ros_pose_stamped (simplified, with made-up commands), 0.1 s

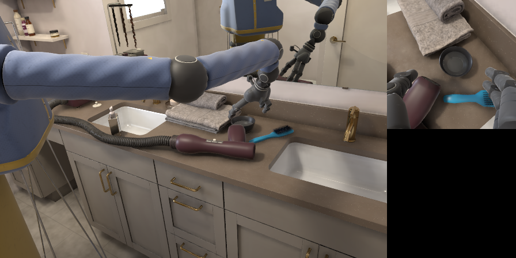R 959 168 137, -10 57 -81, 99 17 0, 140, tips 0 -82 176, 15 80 178, -15 80 178. Camera 531 -1029 709, 13 88 -45, 98 -19 -9
pose: {position: {x: 0.9585, y: 0.1678, z: 0.1367}, orientation: {x: -0.615, y: -0.727, z: -0.197, w: 0.234}}
gripper: {position: 0.1397}
thumb: {thumb_x: 0.0000, thumb_y: -0.0821, thumb_z: 0.1764}
index: {index_x: 0.0152, index_y: 0.0801, index_z: 0.1783}
middle: {middle_x: -0.0152, middle_y: 0.0801, middle_z: 0.1783}

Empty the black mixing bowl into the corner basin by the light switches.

pose: {position: {x: 0.9589, y: 0.1948, z: 0.1184}, orientation: {x: -0.615, y: -0.727, z: -0.197, w: 0.233}}
thumb: {thumb_x: 0.0000, thumb_y: -0.0820, thumb_z: 0.1764}
index: {index_x: 0.0152, index_y: 0.0801, index_z: 0.1782}
middle: {middle_x: -0.0152, middle_y: 0.0801, middle_z: 0.1782}
